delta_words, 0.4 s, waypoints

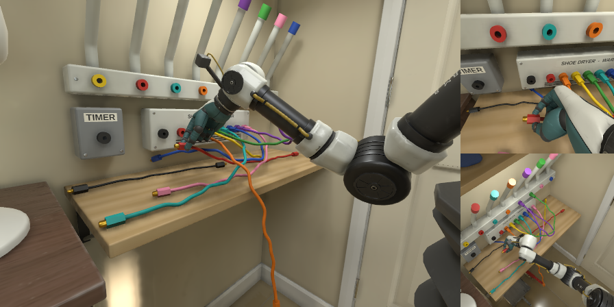R -115 95 563, -52 81 -25, -36 6 93, 3, tips 7 32 123, 17 56 124, 7 45 63, -10 43 55, -22 42 50. Base. Camera 979, 1 20 98, 100 -3 0

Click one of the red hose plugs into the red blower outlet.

R right 5 up 15 away 15 tipaway 2 cw 19 tipright 2 close 3t515537482i505469482m500500500r500500500l501500500 B500500500
